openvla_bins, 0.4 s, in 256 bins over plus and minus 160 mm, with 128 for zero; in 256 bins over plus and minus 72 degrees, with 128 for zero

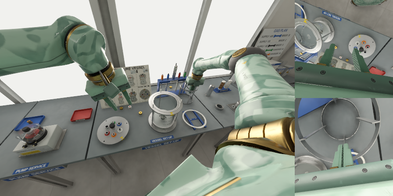R 332 -50 752, 0 74 67, 100 -5 5, 2. L -92 22 357, 20 64 74, -92 38 -7, 45. Base. Head -34 42. Camera 1412, 0 -75 -67

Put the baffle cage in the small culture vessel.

130 122 117 128 128 128 1 128 128 128 128 128 128 104 128 128 128 128 128
